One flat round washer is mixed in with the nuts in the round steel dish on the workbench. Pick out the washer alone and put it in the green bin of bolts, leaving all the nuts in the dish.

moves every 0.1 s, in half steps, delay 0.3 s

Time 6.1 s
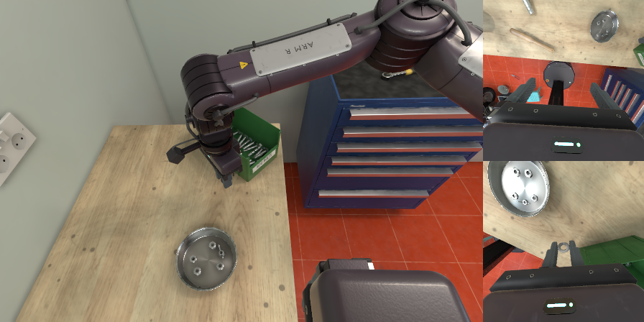C552 R487626340500600499441501581023e560542341 L513558243500600500504500600110e581491186

R535494595501488501500
R538506595500490500500
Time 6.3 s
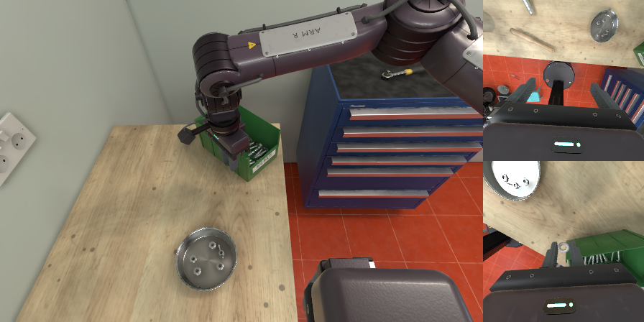C552 R490624348500600499438501578023e562541342 L513558243500600500504500600110e581491186

R536514591501492499500
R528518570
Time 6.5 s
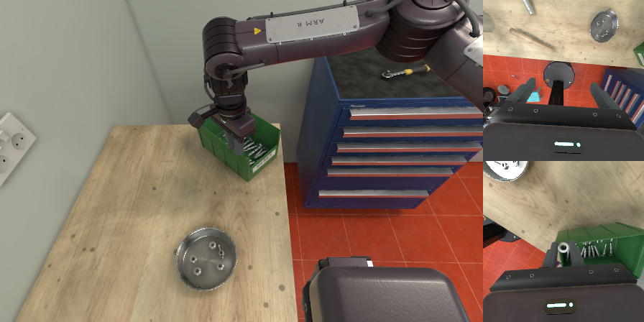C552 R494624362500600499433501574023e566542346 L513558243500600500504500600110e581491186

R517518546
R511512521501500501500
